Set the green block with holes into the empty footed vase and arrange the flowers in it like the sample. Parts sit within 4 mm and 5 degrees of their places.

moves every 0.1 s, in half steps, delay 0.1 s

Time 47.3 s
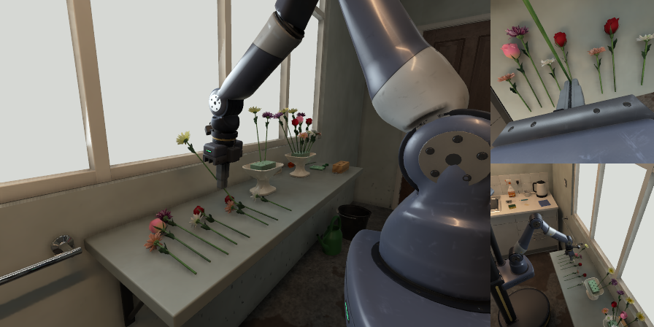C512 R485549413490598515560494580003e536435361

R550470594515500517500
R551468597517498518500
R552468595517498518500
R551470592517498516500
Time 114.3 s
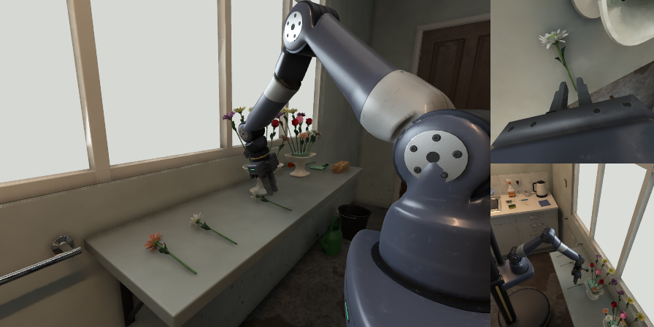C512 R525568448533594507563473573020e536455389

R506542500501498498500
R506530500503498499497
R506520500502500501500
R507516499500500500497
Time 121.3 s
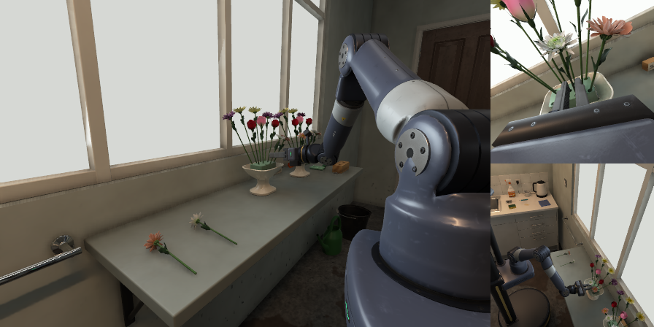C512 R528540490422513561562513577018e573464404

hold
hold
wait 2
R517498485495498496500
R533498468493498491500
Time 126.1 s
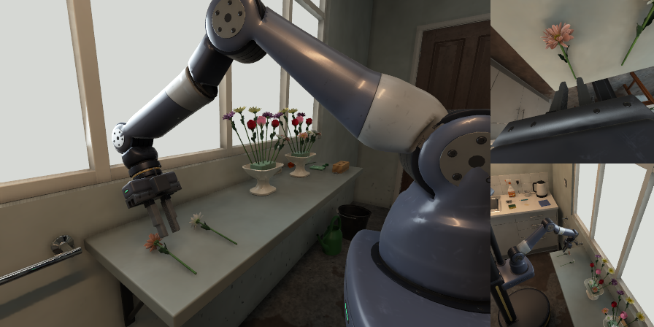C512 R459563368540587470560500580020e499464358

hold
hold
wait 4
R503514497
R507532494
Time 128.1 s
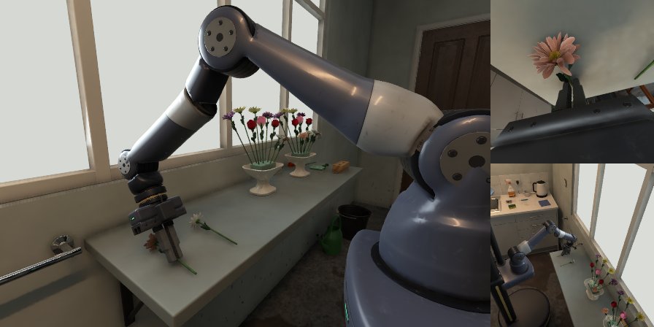C512 R462578366540587470560500580006e496470359

hold
hold
hold
hold
R503482499504498506507
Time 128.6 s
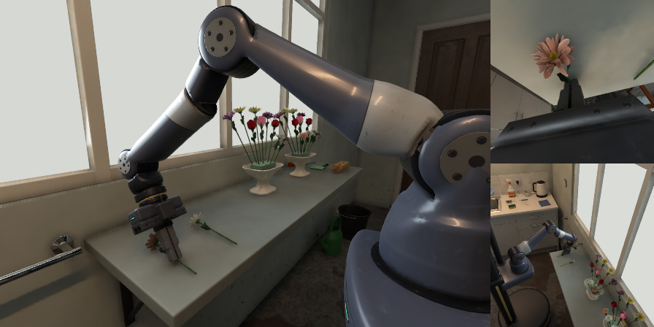C512 R462578366540587470560500580002e496470359

R504466502511496511500
R510448508518494518500
R518440520521492524500
R531442541524490525500
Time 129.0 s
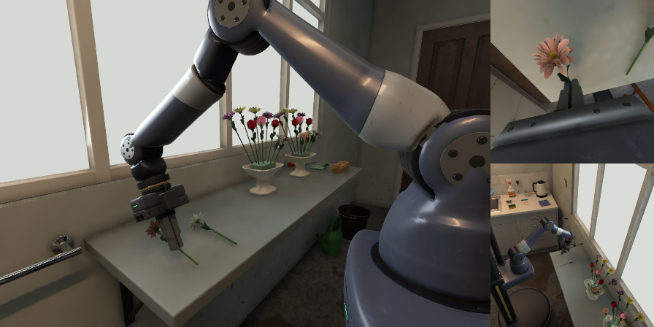C512 R463569367531593480558498582003e501461356

R542450561524492525500
R551460575524492525500
R554468583522490524500
R558470589522490524500
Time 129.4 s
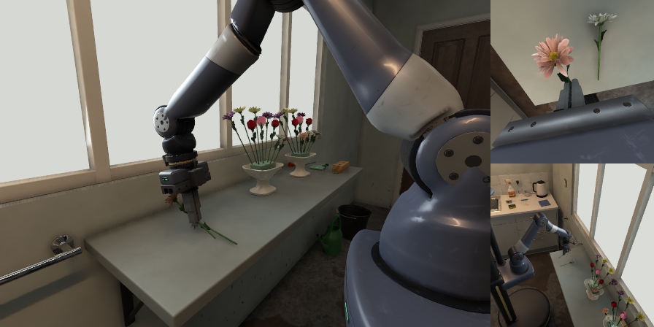C512 R472560381513599499553494585003e516444354

R557470586523492523500
R558468589525492523500
R556468586524492525500
R557468586524490525500
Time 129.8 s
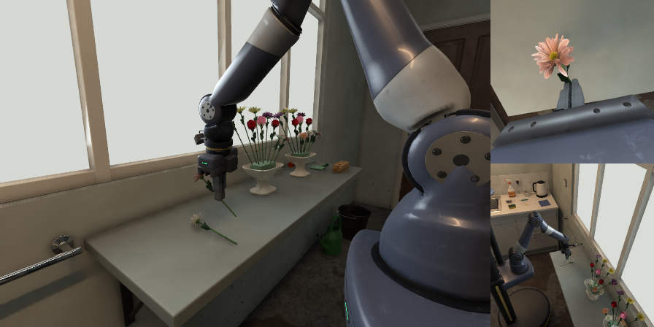C512 R485553401495599516549488587003e531435356

R556468586523492523500
R550470577521492522500
R546472571519494521500
R538478559515494517500
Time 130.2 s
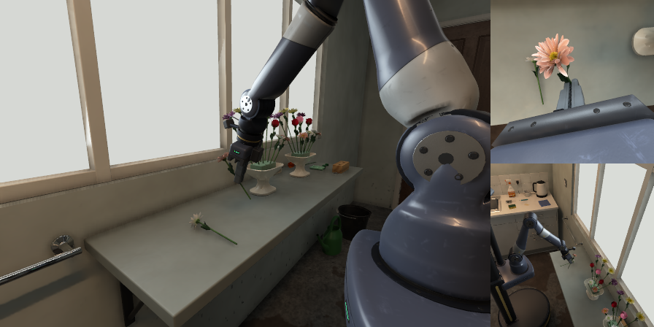C512 R496546419476592531546482587003e545430357

R530482547513494512500
R527484539513496510500
R523486533511498511500
R521488533509498510500
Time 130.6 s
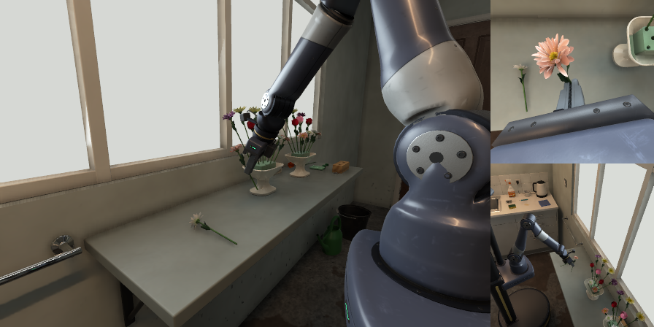C512 R503542429466586539545478587003e551429359

R520488530508496508500
R519488527508496508500
R519488527508496508500
R518488529510496508500
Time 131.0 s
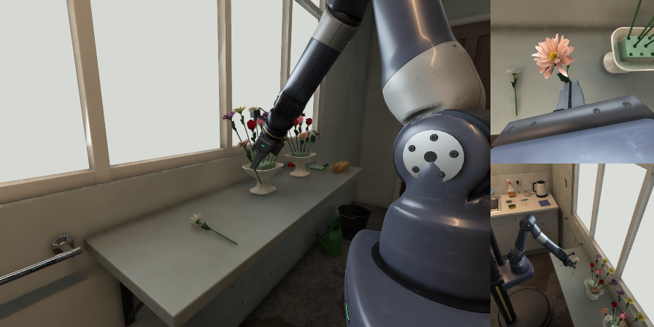C512 R507540436460581543544476586003e554429361

R518486529509498510500
R522486531509498510500
R524484536509496510500
R529482545512494513500
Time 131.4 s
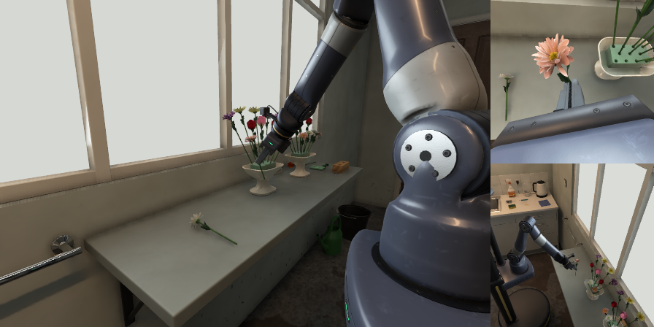C512 R512537443454575547544473586003e557429363

R534478553515494515500
R538472565518494518500
R534470575521492522500
R507478572521492522500
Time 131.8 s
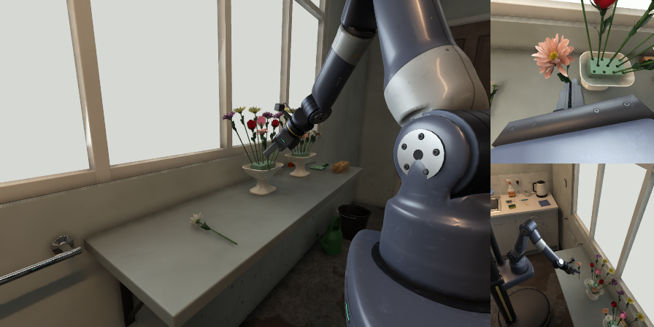C512 R520532456442562553544469584003e562431369

R477488560518494518500
R468496536513496512500
R473500519506498507500
R484500507503500503500
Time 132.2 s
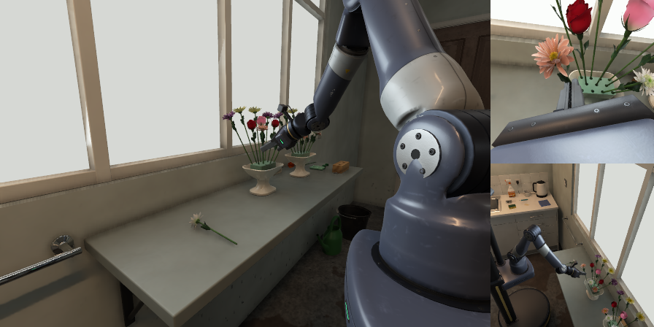C512 R516530467434549557544465582003e563437379

hold
hold
hold
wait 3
R499498497
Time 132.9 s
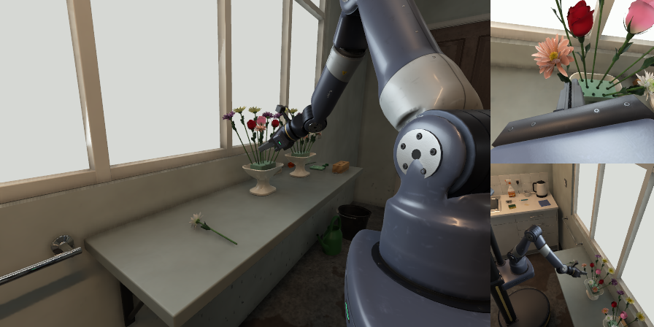C512 R515530467433548557545464582003e562438380

hold
hold
R501500498
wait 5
R504502510
R506504522
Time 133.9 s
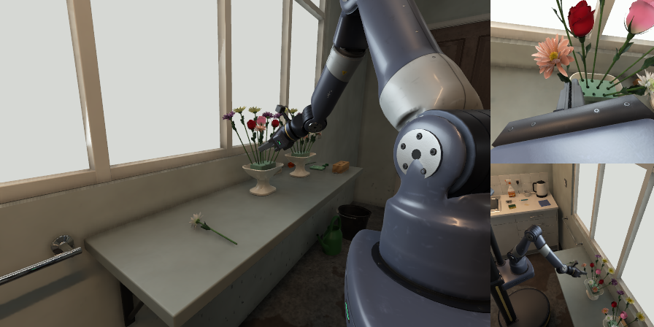C512 R515530467433548557545464582003e562438380

R506510522
R503516514
R501520507
R503520508
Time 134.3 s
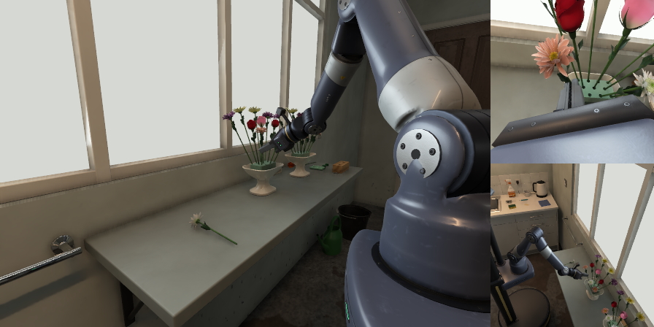C512 R516533471433548557544465582003e563441383

R502526510
R502528512503500499500
R501526507
R502518505504500500500
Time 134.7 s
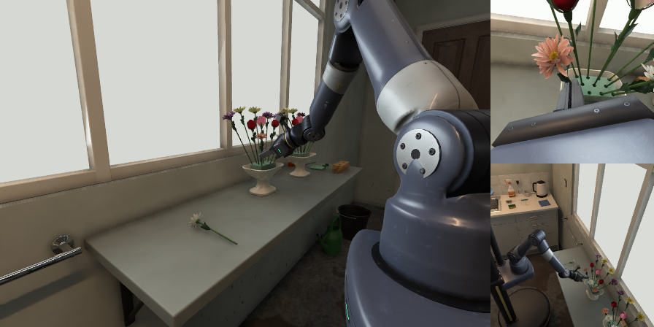C512 R516538474433548557544464582003e562444388

R502510501
hold
R501498498501500498500
hold
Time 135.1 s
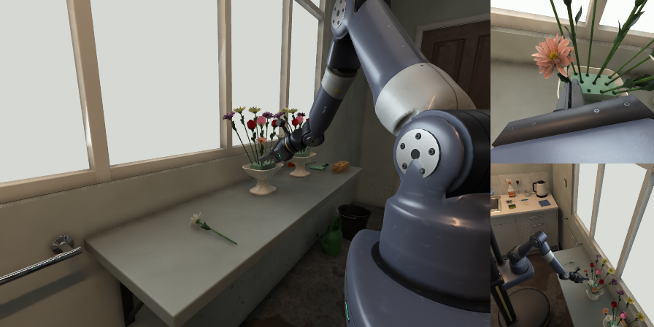C512 R516541474433547558544462581003e562446390

hold
R500498500500500500517
hold
R501500498
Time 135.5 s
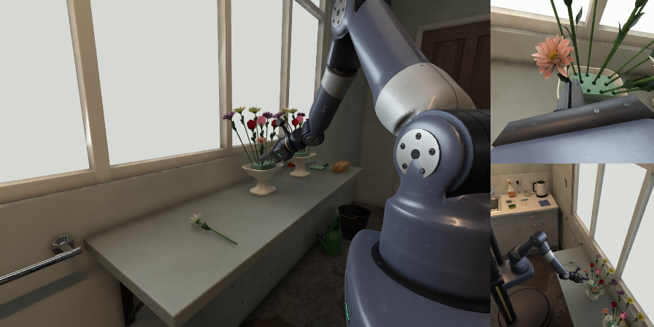C512 R516541475434547558544462581006e562446390

hold
hold
hold
R517492485496500498500
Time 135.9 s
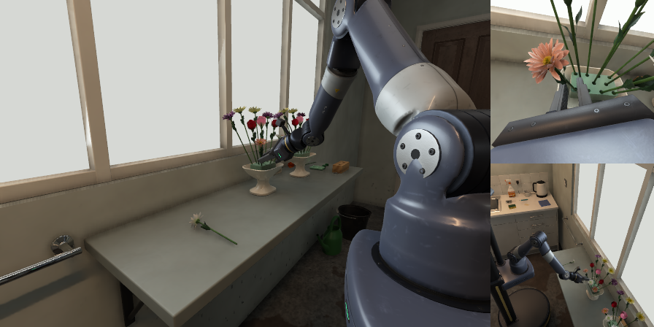C512 R516541475434547558544462581020e562446390

R535486469493502495500
R544488445486504486500
R539496425481506479500
R520508415477508477500
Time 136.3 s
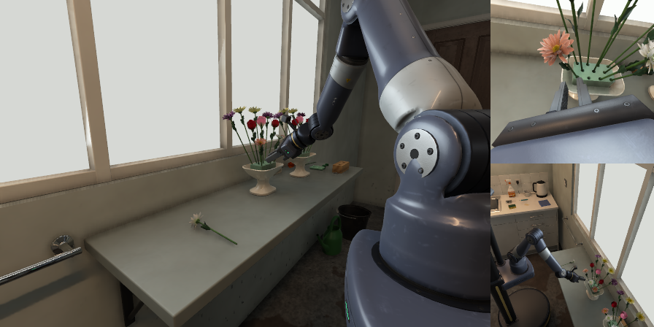C512 R524539466439556556543465583020e565441384

R500520416475510477500
R491522427479508478500
R491520438482506480500
R491516449483506482500
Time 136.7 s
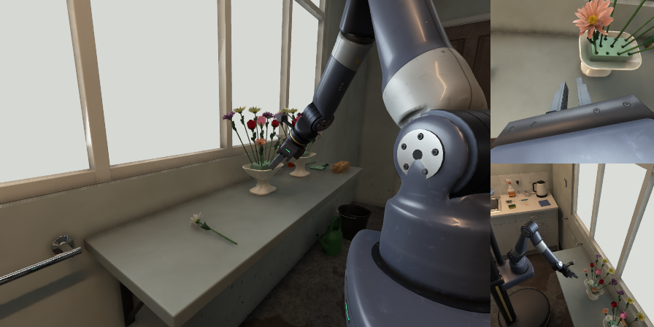C512 R524543449453574548543472586020e562433372

R491512459486506488500
R491512464489504489500
R492512466489504489500
R490510468489504489500
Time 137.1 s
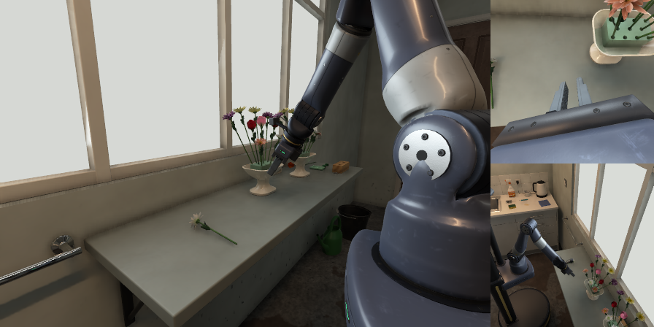C512 R522546440462582543544475586020e559431367

R491510470489504489500
R491510470489504491500
R489510469489504491500
R486510466487506488500
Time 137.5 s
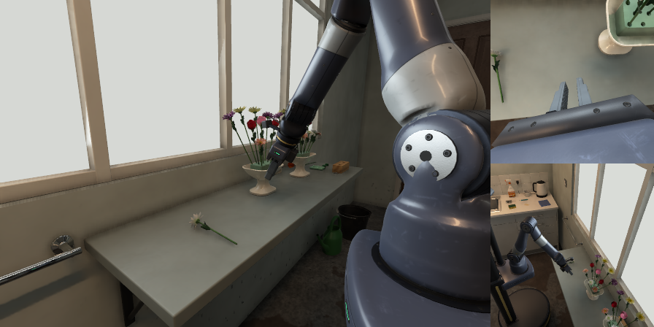C512 R520548434470588537545479587020e556430365

R482512465486506486500
R479514461485506485500
R476516453482506482500
R466518445479508478500
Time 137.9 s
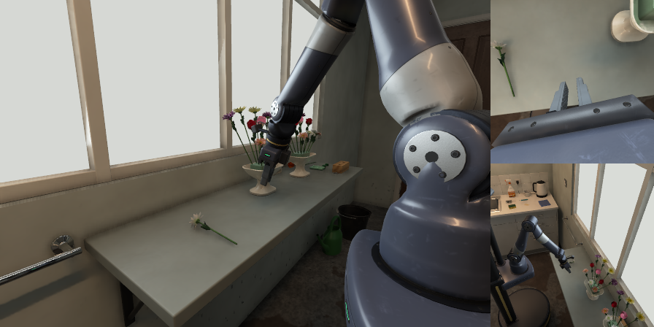C512 R515551426481594528547484587020e552430363

R459520442476510475500
R452520443476512475500
R447522444474512474500
R442522446474510474500
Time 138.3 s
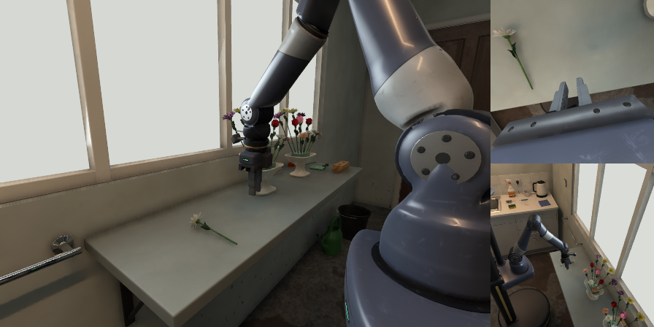C512 R506556413501599511551490586020e542433363

R438520451473510476500
R435518454473510476500
R431518457474510474500
R438516461477510477500
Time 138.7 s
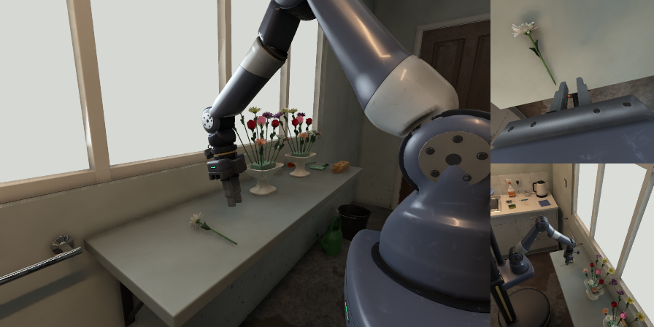C512 R491560402520597490556497583020e527443367

R448512470482508482500
R463508478487504488500
R476506486490504494500
R492502494
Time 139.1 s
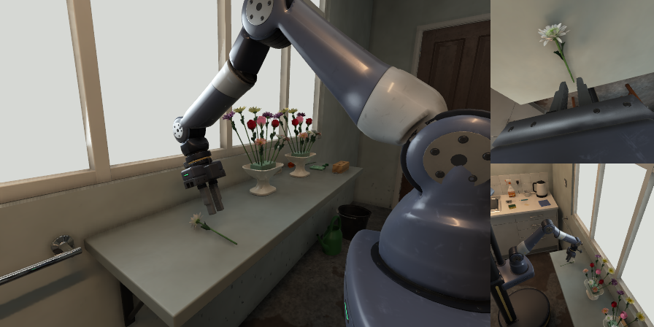C512 R481563396532592477560499580020e514455370

R499500497498500499500
hold
hold
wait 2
R504498502
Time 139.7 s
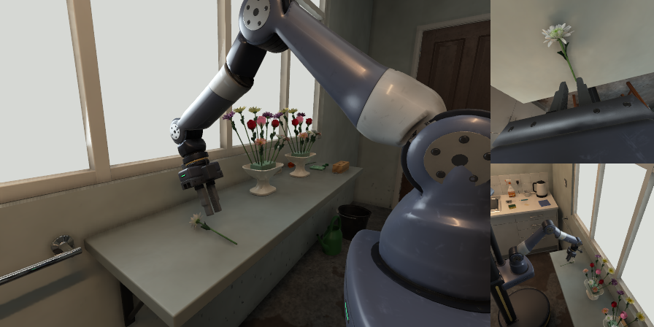C512 R480563396532591475560500580020e513456371

hold
hold
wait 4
R505514498
R506532496
